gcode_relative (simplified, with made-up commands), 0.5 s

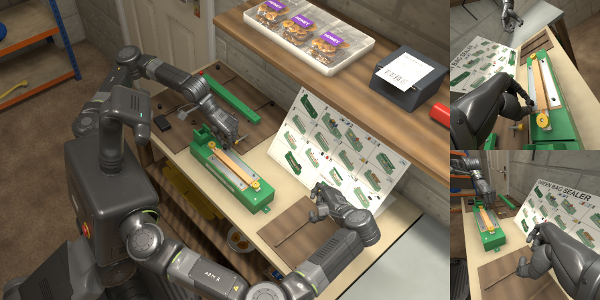R 525 -304 948, -28 44 -85, 64 75 18, 21, tips 16 22 106, 17 72 108, 6 43 74, -10 40 66, -22 39 59. L 458 54 896, 7 -12 -99, -41 90 -14, 5, tips 13 -30 125, 17 -55 126, 6 -44 66, -10 -42 59, -21 -41 53. Base. Camera -15 -746 2000, 32 55 -77, 86 -51 0

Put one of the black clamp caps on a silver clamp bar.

T1 G91 G1 X0.0 Y0.0 Z0.0 A0.0 B0.0 C0.0 S20.4
T2 G91 G1 X2.7 Y-0.8 Z-2.9 A0.1 B-0.3 C0.0 S0.0
